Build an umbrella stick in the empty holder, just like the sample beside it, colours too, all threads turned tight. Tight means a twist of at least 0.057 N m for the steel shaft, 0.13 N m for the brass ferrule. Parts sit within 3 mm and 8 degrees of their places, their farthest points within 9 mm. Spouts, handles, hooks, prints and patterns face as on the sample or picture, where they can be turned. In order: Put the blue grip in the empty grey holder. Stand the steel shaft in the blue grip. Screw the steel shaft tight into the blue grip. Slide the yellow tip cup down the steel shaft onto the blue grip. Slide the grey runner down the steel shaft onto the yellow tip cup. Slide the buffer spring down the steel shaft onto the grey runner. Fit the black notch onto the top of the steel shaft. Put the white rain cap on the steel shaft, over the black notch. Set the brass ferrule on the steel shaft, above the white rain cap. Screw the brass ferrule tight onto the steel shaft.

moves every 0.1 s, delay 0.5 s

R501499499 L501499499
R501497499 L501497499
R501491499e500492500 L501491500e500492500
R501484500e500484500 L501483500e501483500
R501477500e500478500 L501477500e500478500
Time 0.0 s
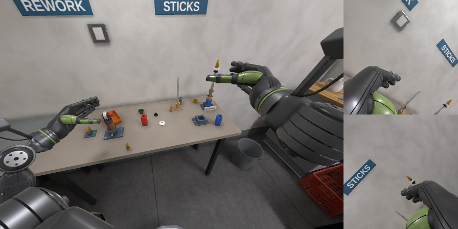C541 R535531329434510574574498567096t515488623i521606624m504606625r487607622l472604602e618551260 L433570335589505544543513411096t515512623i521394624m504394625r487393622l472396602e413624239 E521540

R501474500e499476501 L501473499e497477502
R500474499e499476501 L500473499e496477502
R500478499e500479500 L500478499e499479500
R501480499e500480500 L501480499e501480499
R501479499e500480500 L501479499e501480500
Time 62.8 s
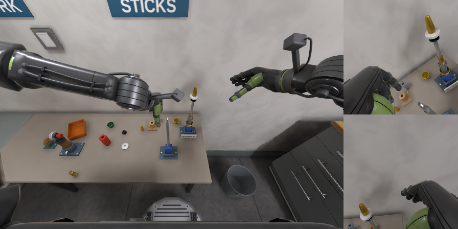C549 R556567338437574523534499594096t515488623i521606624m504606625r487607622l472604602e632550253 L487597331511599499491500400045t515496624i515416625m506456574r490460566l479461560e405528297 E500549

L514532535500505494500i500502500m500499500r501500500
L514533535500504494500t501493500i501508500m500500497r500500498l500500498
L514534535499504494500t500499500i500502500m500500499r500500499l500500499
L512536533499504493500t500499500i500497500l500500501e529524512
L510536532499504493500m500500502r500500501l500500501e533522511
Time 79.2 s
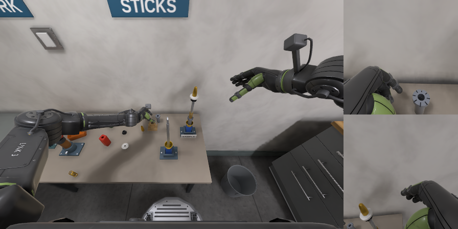C549 R556567338437574523534499594096t515488623i521606624m504606625r487607622l472604602e632550253 L472654376550585519535501406028t515483624i515423625m506457575r490460567l478461560e407574299 E500549

L504500501t500497499i500503499m500500499r500500499l501500499
L502500500t500498500i500501500m500500499
Lt500497500i500504500
Lt500497500i500505500m500500497r500500497l500500498
Li500503500m500500501r500500501l500500501
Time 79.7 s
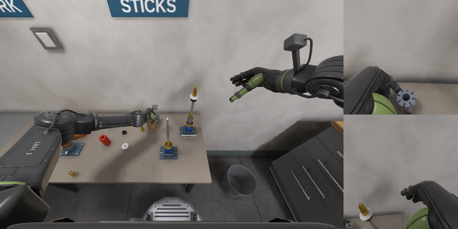C549 R556567338437574523534499594096t515488623i521606624m504606625r487607622l472604602e632550252 L479656378549585519535501406017t515476624i515431625m506457575r490460567l478461560e414576302 E500549

Lt499497500i500504500r500500501l500500501
Lt499497500i500503500
Li500504500
Lt500499500i500502500
Lt501497499i501504499m500500498r500500498l500500498
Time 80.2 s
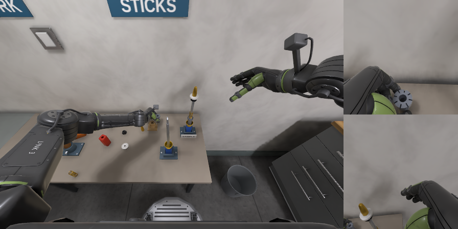C549 R556567338437574523534499594096t515488623i521606624m504606625r487607622l472604602e632550252 L479657378549585519535501406011t516472624i515436625m506457572r490460564l479461558e415577302 E500549

Lm500500497r500500497
Lt501495499i501505499m500500497l500500497
Li500504499m500500497r500500497
Lm500500497r500499498l501499498
Lr500499498
L499498499m500500498l500499499
L499496499
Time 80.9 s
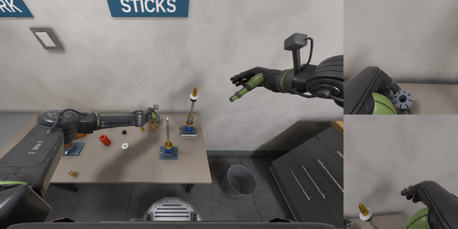C549 R556567338437574523534499594096t515488623i521606624m504606625r487607622l472604602e632550252 L479657378549585519535501406009t515471624i516438625m506457572r490460564l479461558e415577302 E500549

L499492499
L501484497500501500500
L503476495500502500500
L506468491500504500500
L507461486500505500500e488471501
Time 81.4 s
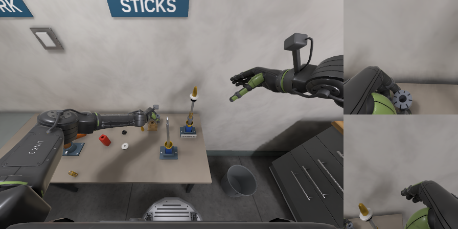C549 R556567338437574523534499594096t515488623i521606624m504606625r487607622l472604602e632550252 L479657378549585519535501406008t515471624i515438625m507456569r490459561l479460556e415577302 E500549

L508456482500507500500t500495499i501505499r500499499l501500499e487466500
L508454478499508500500m500500499e484466496
L506454475499508500500t500494499r500499498e484465494
Re499501502 L503453473500509500500m500500498l500500499e483465491
L501455472500509500500e481466487
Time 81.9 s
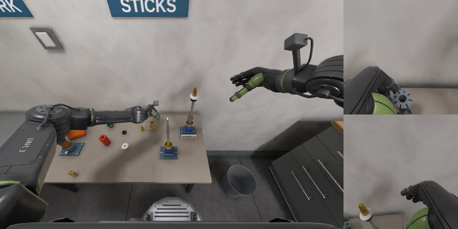C549 R556567338437574523534499594096t515488623i521606624m504606625r487607622l472604602e632550252 L481645375550585517531501405008t515471624i515438625m507456568r490459561l478460555e409567302 E500549

L500455471500509500500i500506498e482467485
L499456469499510500500e485467484
L499457468499510500500e484468481
L499457468500509500500e487468480
L500457467500509500500
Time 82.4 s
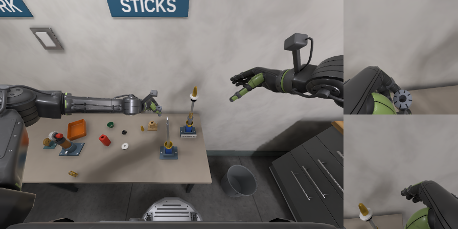C549 R556567338437574523534499594096t515488623i521606624m504606625r487607622l472604602e632550252 L484620362551585510517501401008t515470624i516438626m507456567r490458559l479460554e400548298 E500549

L503458467499509499500
L505460467499509499500
L506463470500508500500
L505469475500507500500e497481485
L505477482500505500500
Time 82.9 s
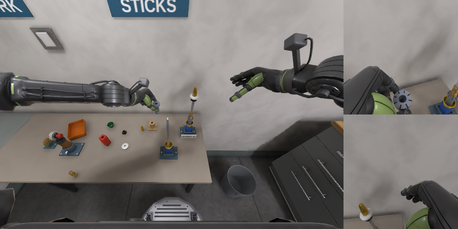C549 R556567338437574523534499594096t515488623i521606624m504606625r487607622l472604602e632550253 L484597345551586501500501400008t515471624i515438625m507456566r490458559l479460554e391531287 E500549

L503485489500503500500
L501493494
hold
hold
L504499497
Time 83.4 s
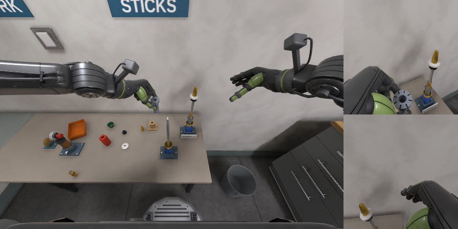C549 R556567338437574523534499594096t515488623i521606624m504606625r487607622l472604602e632550253 L486578329550586493486500401008t515471624i515438625m507456566r490458559l479460554e388521278 E500549

L509499495
L514500492
L518500489499500499500
L517501490
L513502492
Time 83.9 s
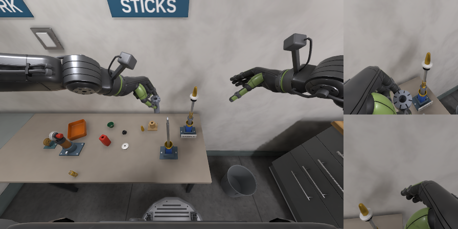C549 R556567338437574523534499594096t515488623i521606624m504606625r487607622l472604602e632550253 L487576327550586492484500401008t515470624i515438625m507456566r490458559l479460554e388520278 E500549

L507504495
L502505497
L499507498e502502503
L499510499e501503503
L499512499
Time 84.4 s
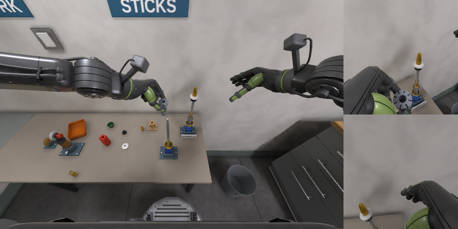C549 R556567338437574523534499594096t515488623i521606624m504606625r487607622l472604602e632550253 L494576323551586491484499401008t515471624i515438625m507456566r490458559l479460554e393518282 E500549

L499514499
L499514499
L499514499
L499511499
L499509499
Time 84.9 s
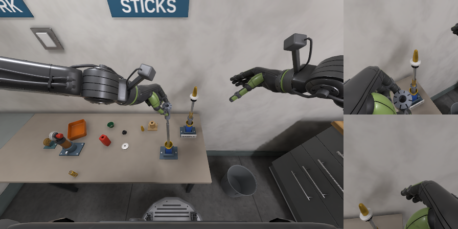C549 R556567338437574523534499594096t515488623i521606624m504606625r487607622l472604602e632550253 L497581322551586491484499401008t515471624i515438625m507456566r490458559l479460554e395520285 E500549

L499506498
L499503499
L499501499
hold
hold
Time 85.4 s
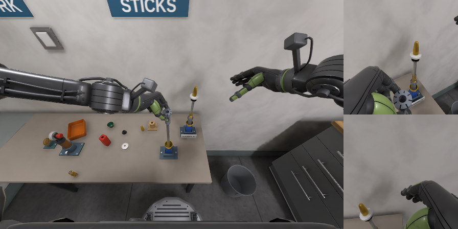C549 R556567338437574523534499594096t515488623i521606624m504606625r487607622l472604602e632550253 L497588322551586491484500401008t515470624i515438625m507456566r490458559l479460554e395525288 E500549

L499505499
L499512499
L499522499e502515508
L499530499e503522510
L499535499e502528510
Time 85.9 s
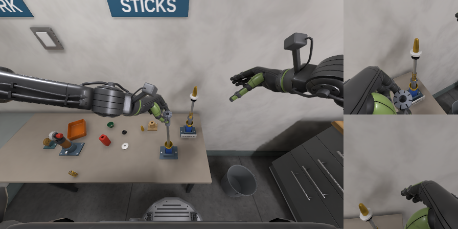C549 R556567338437574523534499594096t515488623i521606624m504606625r487607622l472604602e632550253 L497590322551585491484500401008t515471624i515438625m507456566r490458559l479460554e395527289 E500549

L499537499e501531509
L499538498e503532508
L499537499
L499537499
L499536499
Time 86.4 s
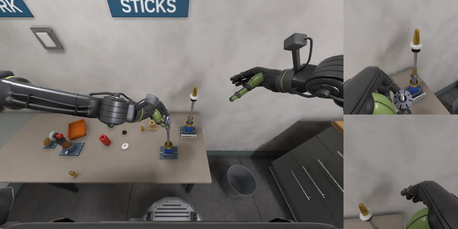C549 R556567338437574523534499594096t515488623i521606624m504606625r487607622l472604602e632551253 L497601322551585491484500401008t515471624i515438625m507456566r490458559l479460554e396537293 E500549

L499535499e504528502
L499531499e503523501
L499523499e503518500
L499515499501500500500
L499508499
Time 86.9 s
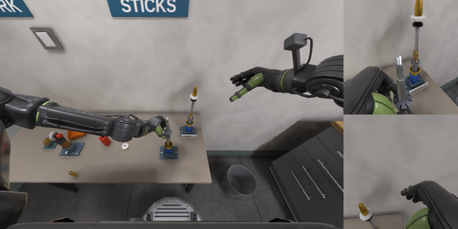C549 R556567338437574523534499594096t515488623i521606624m504606625r487607622l472604602e632550253 L497622322552585491484500401008t515471624i515438625m507456566r490458559l479460554e397555296 E500549

L499503499
hold
hold
hold
Lt500497499i500502499
